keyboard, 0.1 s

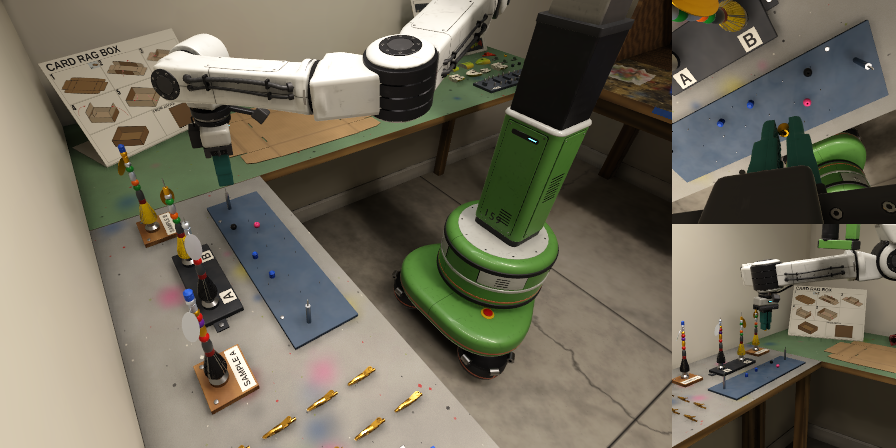R -220 446 663, 0 100 0, -27 0 96, 11. Base. Camera 1447, 0 65 76, 100 0 0

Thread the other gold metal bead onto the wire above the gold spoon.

> a11 r19 s9 q2 x11
